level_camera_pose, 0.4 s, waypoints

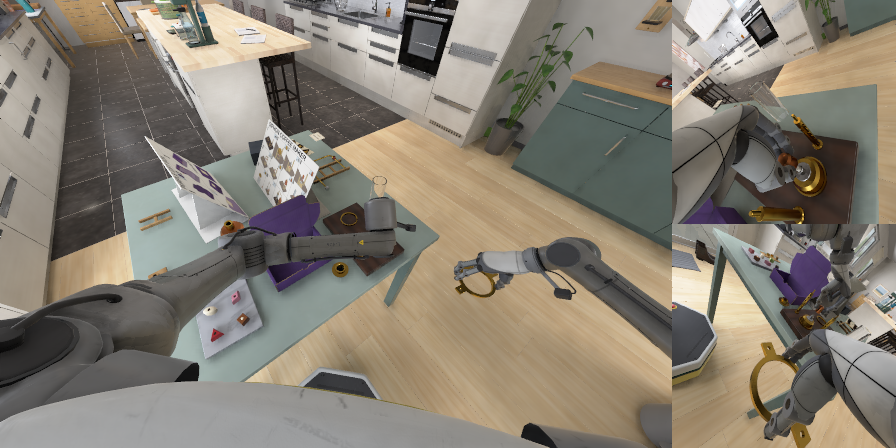R 433 643 296, 0 100 0, -92 0 40, 97, tips 9 -5 134, 26 108 136, 8 109 136, -11 47 60. L 141 617 469, 0 100 0, -16 0 -99, 15, tips 16 -33 134, 26 -64 135, 6 -64 135, -11 -46 60. Base. Camera 737, 0 78 63, 100 0 0
R608661324500600500408500540097t500500500i500500500m500500500r500500500 L535654367500600500484500401015t500500500i500500500m500500500r500500500 B500500500

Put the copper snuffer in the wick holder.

R608661324500600500408500540083t498525502i498488502m500486500 L535654368500600500484500401000t498487496i499505498m500508496
